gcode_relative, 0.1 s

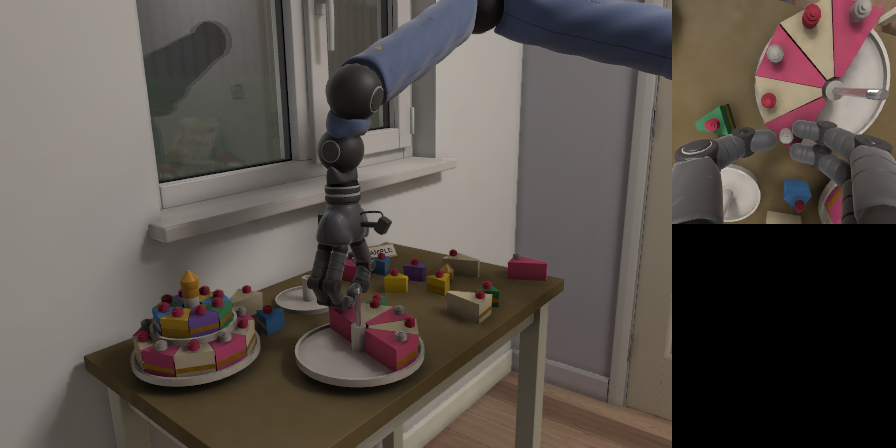R 793 -75 71, -1 5 -100, 35 93 5, 16, tips 0 -20 158, 15 19 161, -15 18 160. Base. Camera 595 790 441, 23 -94 -25, -97 -23 -4

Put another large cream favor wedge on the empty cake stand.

G91 G1 X3.7 Y-1.8 Z8.5 A0.0 B0.0 C0.0 S18.4
